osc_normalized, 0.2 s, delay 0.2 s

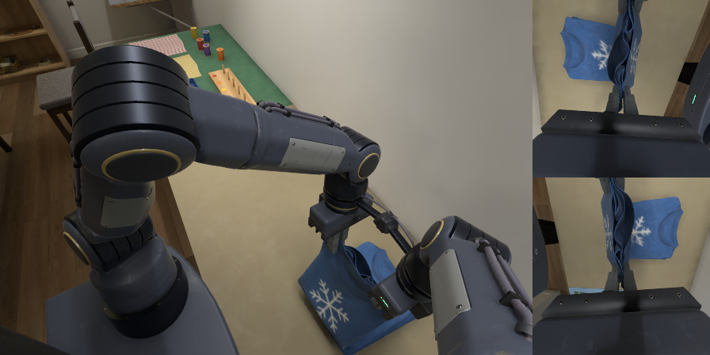R 437 -102 1016, -6 15 -99, 100 5 -5, 7. L 431 25 1017, -4 -15 -99, -100 -5 5, 7. Base. Camera 178 -172 1559, 30 59 -75, 88 -47 -2

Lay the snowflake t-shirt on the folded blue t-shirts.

[0.079, 0.001, -0.032, -0.003, 0.031, -0.001, 0.91, 0.078, 0.001, -0.033, 0.004, 0.035, -0.001, 0.90, 0.000, 0.000, 0.000]
